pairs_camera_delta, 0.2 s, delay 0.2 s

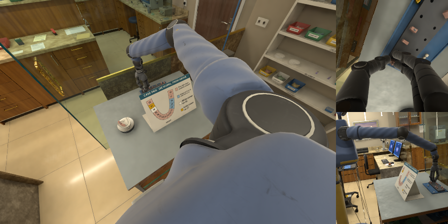R -226 -217 1184, 3 65 76, 86 38 -36, 5, tips 0 -15 176, 15 10 177, -15 15 178. Base. Head -45 52. Camera 1728, 0 -61 -79

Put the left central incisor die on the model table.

position x=+0 y=-2 z=-3 grip=-5 thumb thumb_x=+0 thumb_y=+3 thumb_z=-1 index index_x=+0 index_y=+0 index_z=+0 middle middle_x=+0 middle_y=-5 middle_z=-2 | base forward=+0 left=+0 turn_left=+0.0
